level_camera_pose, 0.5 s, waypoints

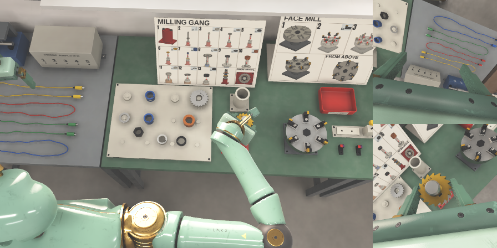R 179 1054 385, 37 78 50, 80 1 -61, 61. L -531 886 443, 0 100 0, -100 0 -5, 110. Base. Camera 1301, -1 94 34, 100 1 0
R545764346537578550580501439061 L367722361500600500400500495110 B500500500

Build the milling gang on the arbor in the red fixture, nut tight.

R545783347537578550580501440051
